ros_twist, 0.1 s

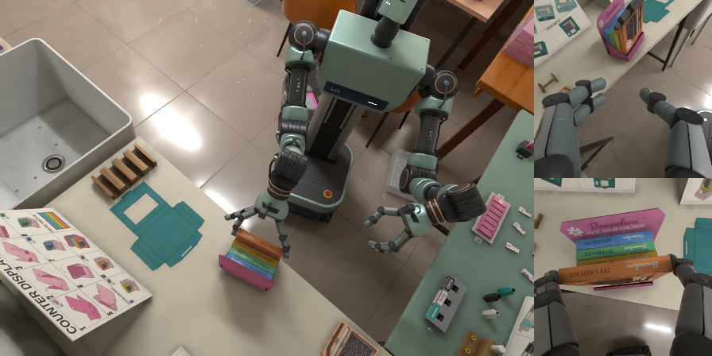R 748 -152 150, 66 -7 -75, -17 -98 -6, 126, tips 0 -89 137, 12 62 148, -12 102 130. L 643 132 218, 41 -65 -64, -90 -38 -20, 43, tips 0 31 145, 12 -30 146, -12 -30 147. Base. Camera 1022 -144 1039, -46 -4 -89, -32 94 12

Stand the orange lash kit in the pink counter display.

right_twist: {linear: {x: 0.001, y: -0.001, z: -0.060}, angular: {x: 0.00, y: 0.00, z: 0.00}}
right_gripper: {position: 0.126}
right_thumb: {thumb_x: 0.000, thumb_y: 0.000, thumb_z: 0.000}
right_index: {index_x: 0.000, index_y: 0.000, index_z: 0.000}
right_middle: {middle_x: 0.000, middle_y: 0.000, middle_z: 0.000}
left_twist: {linear: {x: 0.000, y: 0.000, z: 0.000}, angular: {x: 0.00, y: 0.00, z: 0.00}}
left_gripper: {position: 0.044}
left_thumb: {thumb_x: 0.000, thumb_y: 0.000, thumb_z: 0.000}
left_index: {index_x: 0.000, index_y: 0.000, index_z: 0.000}
left_middle: {middle_x: 0.000, middle_y: 0.000, middle_z: 0.000}
cmd_vel: {linear: {x: 0.000, y: 0.000}, angular: {z: 0.00}}
